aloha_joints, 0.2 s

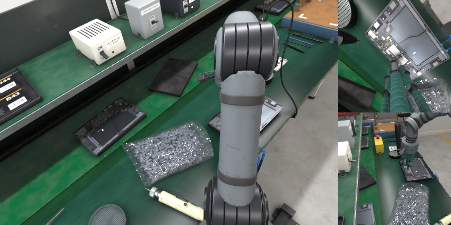R joints 14 39 27 97 -17 51 28, 464 -391 817, 9 -18 -98, -99 3 -10, 29. Torso joints 590. Camera 156 112 1419, 55 -39 -74, -69 -71 -13
[0.247, 0.678, 0.470, 1.698, -0.291, 0.898, 0.487, 0.23, 0.590]

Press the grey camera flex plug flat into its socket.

[0.248, 0.676, 0.470, 1.697, -0.289, 0.902, 0.485, 0.23, 0.590]
